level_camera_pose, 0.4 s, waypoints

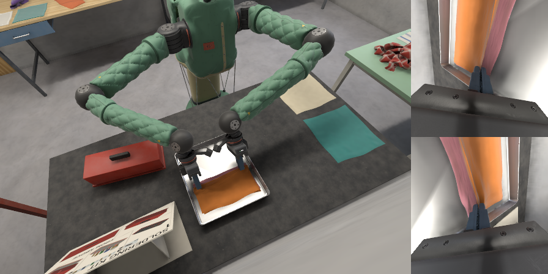R -88 769 256, 21 82 -53, 31 -57 -76, 2. L 93 769 333, 22 82 -52, -31 57 76, 2. Base. Camera 805, -6 84 53, 100 8 0
R478692314521582447531443424002 L523692333522582448469557576002 B500500500

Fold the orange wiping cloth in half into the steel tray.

R478693315521582447531443424002 L523693334522582448469557576003
